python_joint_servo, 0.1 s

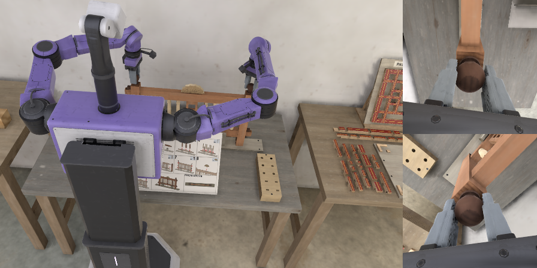R joints 116 73 69 76 -44 -117 80, 510 -529 389, 0 0 -100, 62 78 0, 35. L joints 103 17 85 82 67 111 -71, 518 11 389, 0 0 -100, -99 17 0, 35. Torso joints 827. Base. Camera -744 -264 1276, 72 -3 -69, 2 -100 7
right.servo_j([2.024, 1.270, 1.203, 1.334, -0.774, -2.043, 1.403])
right.gripper.move(0.035)
left.servo_j([1.803, 0.294, 1.486, 1.434, 1.165, 1.931, -1.236])
left.gripper.move(0.035)
torso.move(0.827)
base.move(0.000, 0.000, 0.000)

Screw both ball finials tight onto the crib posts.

right.servo_j([2.084, 1.260, 1.126, 1.336, -0.764, -2.022, 2.064])
right.gripper.move(0.000)
left.servo_j([1.844, 0.293, 1.434, 1.435, 1.235, 1.882, -1.894])
left.gripper.move(0.026)
